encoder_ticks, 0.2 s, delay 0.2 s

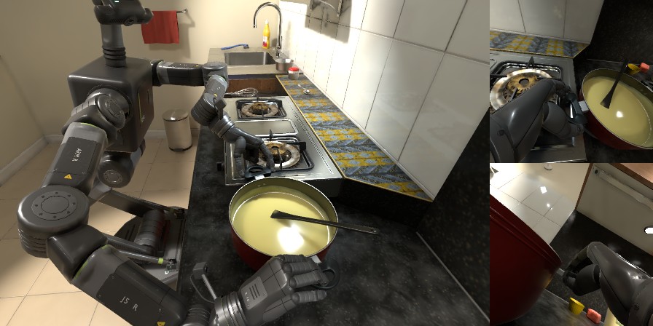R joints 36 83 -52 59 48 59 46, 537 -627 18, 91 24 -34, 33 9 94, 4, tips 16 32 123, 19 54 125, 4 48 124, -12 55 120, -28 50 109. L joints 101 -18 -91 80 42 -70 138, 469 -326 23, 11 -69 -72, -97 -22 7, 64, tips 14 -9 125, 23 -95 125, 4 -81 125, -10 -43 56, -22 -42 51. Torso joints 185. Camera 399 -864 432, 6 82 -57, 100 -8 -1
2453,2989,1460,2719,2598,2724,2570,4,16,32,123,19,54,125,4,48,124,-12,55,120,-28,50,109,3194,1846,1010,2959,2521,1249,3613,64,14,-9,125,23,-95,125,4,-81,125,-10,-43,56,-22,-42,51,185

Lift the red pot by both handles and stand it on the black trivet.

2448,2969,1456,2697,2590,2734,2566,0,19,64,109,20,37,117,4,48,124,-12,53,120,-28,50,109,3190,1845,1002,2964,2504,1246,3617,49,15,-42,119,21,-71,125,7,-71,123,-10,-43,56,-21,-42,50,187
